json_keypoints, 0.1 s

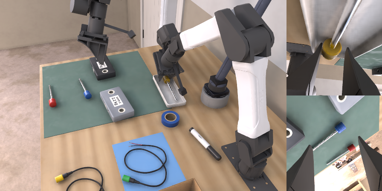R 372 -207 126, 33 32 -89, 19 90 40, 75. L 139 -159 18, 0 -61 -79, 100 -4 3, 38. Camera 469 586 624, -23 -72 -65, -95 31 0
{"right": {"points": [332.5, -245.4, 232.1, 363.2, -249.5, 106.8, 381.2, -164.2, 144.4]}, "left": {"points": [139.3, -85.8, 113.1, 168.1, -160.2, 18.8, 109.7, -157.8, 17.2]}}

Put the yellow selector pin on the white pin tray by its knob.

{"right": {"points": [332.5, -245.4, 231.9, 363.0, -249.4, 106.5, 381.0, -164.1, 144.2]}, "left": {"points": [139.1, -84.6, 136.2, 179.2, -158.7, 41.7, 97.9, -155.4, 39.6]}}
